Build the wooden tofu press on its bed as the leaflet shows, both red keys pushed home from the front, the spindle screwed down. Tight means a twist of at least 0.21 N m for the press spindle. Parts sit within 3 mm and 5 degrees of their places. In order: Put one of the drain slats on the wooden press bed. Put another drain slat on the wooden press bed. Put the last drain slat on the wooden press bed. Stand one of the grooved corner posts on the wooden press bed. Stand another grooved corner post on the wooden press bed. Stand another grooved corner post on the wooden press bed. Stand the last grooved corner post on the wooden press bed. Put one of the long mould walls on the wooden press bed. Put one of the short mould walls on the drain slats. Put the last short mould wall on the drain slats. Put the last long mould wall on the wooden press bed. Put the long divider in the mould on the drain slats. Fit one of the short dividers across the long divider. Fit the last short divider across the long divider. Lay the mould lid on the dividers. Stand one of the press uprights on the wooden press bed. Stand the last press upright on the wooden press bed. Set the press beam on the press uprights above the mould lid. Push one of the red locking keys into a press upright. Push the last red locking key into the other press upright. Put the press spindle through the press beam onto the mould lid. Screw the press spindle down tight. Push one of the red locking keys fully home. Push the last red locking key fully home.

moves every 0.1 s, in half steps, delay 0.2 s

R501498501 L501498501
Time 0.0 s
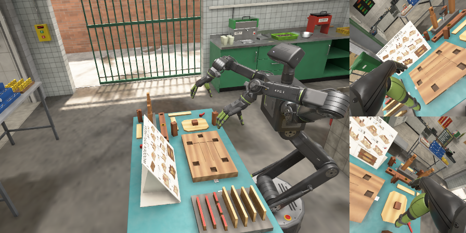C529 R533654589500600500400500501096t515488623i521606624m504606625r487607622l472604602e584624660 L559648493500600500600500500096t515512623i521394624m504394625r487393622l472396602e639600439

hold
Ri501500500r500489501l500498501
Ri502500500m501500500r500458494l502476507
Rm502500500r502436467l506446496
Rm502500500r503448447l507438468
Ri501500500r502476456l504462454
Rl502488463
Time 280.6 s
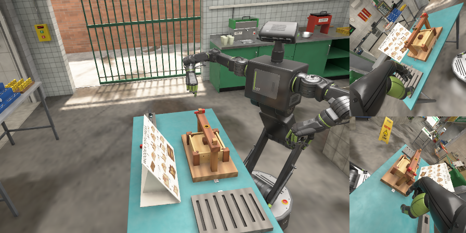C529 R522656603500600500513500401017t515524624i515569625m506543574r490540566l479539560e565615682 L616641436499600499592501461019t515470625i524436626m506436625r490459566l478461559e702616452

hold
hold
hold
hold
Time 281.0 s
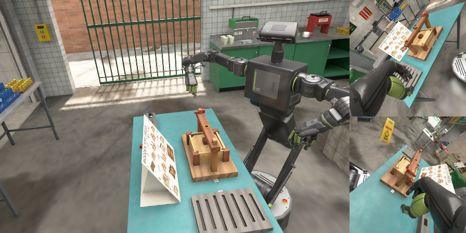C529 R521655602500600500514500401017t515524624i515569625m506543574r490540566l479539560e563615681 L617642436499600500592501462019t515470625i524436626m506436625r490459566l478461559e703616453

R499498501
R494498498503504500500
R486500495507508501500
R473500492509512502500
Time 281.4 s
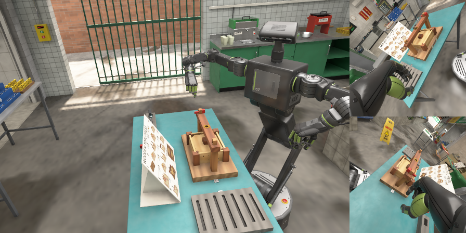C529 R521655602500600500513500401017t515524624i515569625m506543574r490540566l479539560e563615681 L617642436499600500592501462019t515470625i524436626m506436625r490459566l478461559e703616453

R462500488512518505500
R453500480513524506500
R444500472513530506500
R436500464510536506500
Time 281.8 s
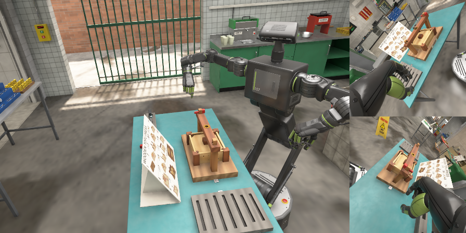C529 R517656601499600505506505400017t515524624i515569625m506543574r490540566l479539560e559615679 L617642436499600500592501462019t515470625i524436626m506436625r490459566l478461559e703616453

R431498455506540508500
R429500445499544510500
R428500436494550510500
R428500431488554508500
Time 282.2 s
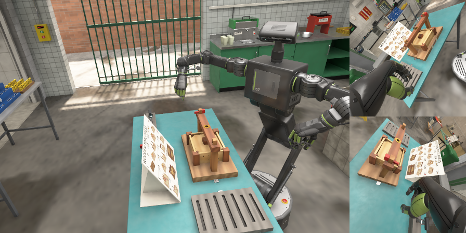C529 R502656593498599515478514403017t515524624i515569625m506543574r490540566l479539560e547616671 L617642436499600500592501462019t515470625i524436626m506436625r490459566l478461559e703616453

R429502426479556506500
R432508426472558505500e460582440 Le500498500
R433512430467560501500e465606434
R427520432457572497500e475616432
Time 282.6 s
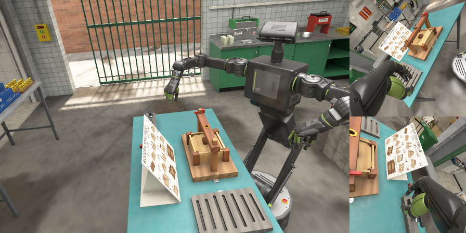C529 R486657578498600507442505418017t515524624i515569625m506543574r490540566l479539560e537618660 L617642436499600500592501462019t515470625i524436626m506436625r490459566l478461559e703616453

R421528438450580493500e486608434 Le499504499
R437538460455570490500e498588448
R447532475460560491500e506572460
R455538487461556490500e512570462
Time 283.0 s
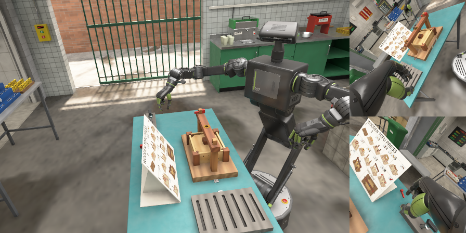C529 R472661563499598481412490453017t515524624i515569625m506543574r490540566l479539560e531638647 L617642436499600500592501462019t515470625i524436626m506436625r490459566l478461559e703616453

R462540498467552489500e515564465
R468540506471548490500e518556471
R472540510475542492500e518548476
R480534514480534493500e517538481
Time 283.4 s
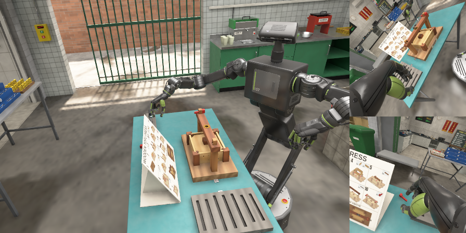C529 R461669559494590456400491497017t515524624i515569625m506543574r490540566l479539560e534652639 L617642436499600500592501462019t515470625i524436626m506436625r490459566l478461559e703616453

R487528512486524495500e515530486
R492516509491516498500e509518490
R498508506496508499500
hold
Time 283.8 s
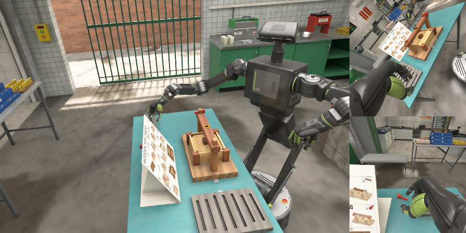C529 R456676561486582445403499523017t515524624i515569625m506543574r490540566l479539560e537661636 L617642436499600500592501462019t515470625i524436626m506436625r490459566l478461559e703616453

hold
hold
R494488498
R485484492
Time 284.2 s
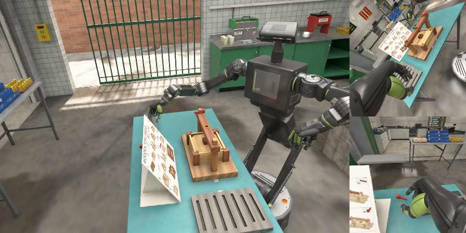C529 R455677561484581444404500527017t515524624i515569625m506543574r490540566l479539560e538662635 L617642436499600500592501462019t515470625i524436626m506436625r490459566l478461559e703616453

R469516481
R451556470
R444578464
R443580465500500500500
